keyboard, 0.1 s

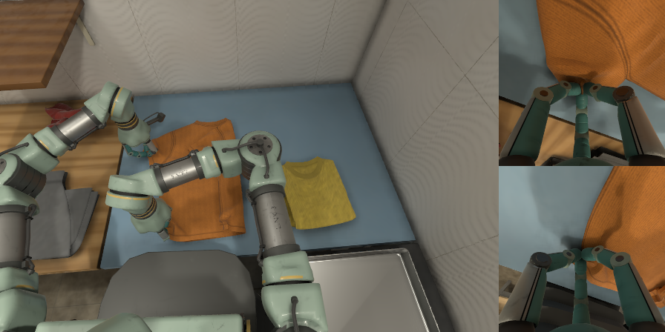R -245 717 230, 0 100 0, 100 0 9, 1, tips 0 -9 144, 8 3 143, -8 2 143. L -344 716 486, 0 100 0, 91 0 -41, 1, tips 0 10 144, 7 -5 144, -6 -4 143. Base. Camera 729, 0 86 52, 100 0 0

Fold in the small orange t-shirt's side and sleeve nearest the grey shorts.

R> z2 thumb 0 3 -2 index -3 -2 -3 middle 3 -2 -3 L> d1 w1 z5 thumb 0 -4 -2 index -4 2 -4 middle 4 2 -3
